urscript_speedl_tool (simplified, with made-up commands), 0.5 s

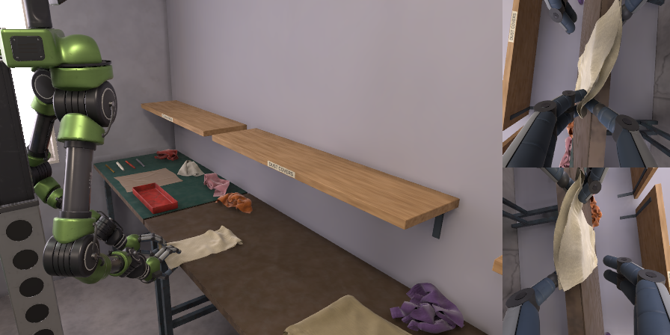R -286 812 1279, 58 13 80, 12 -99 7, 49, tips 0 -33 146, 12 33 147, -12 33 147. L -355 813 1381, 96 13 23, -11 99 -8, 0, tips 0 6 147, 12 -7 148, -12 -7 148. Base. Camera 1607, 0 33 94, 100 0 0

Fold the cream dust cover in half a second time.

right: speedl(in_tool([0.000, -0.001, 0.000, 0.00, 0.00, 0.00]), a=5)
right: rq_move(192)
right: set_thumb([0.000, 0.015, 0.000])
right: set_index([0.000, -0.014, 0.000])
right: set_middle([0.000, -0.014, 0.000])
left: speedl(in_tool([0.000, 0.000, 0.000, 0.00, 0.00, 0.00]), a=5)
left: rq_move(254)
left: set_thumb([0.000, 0.000, 0.000])
left: set_index([0.000, 0.000, 0.000])
left: set_middle([0.000, -0.002, 0.000])
set_base([0.000, 0.000, 0.000])
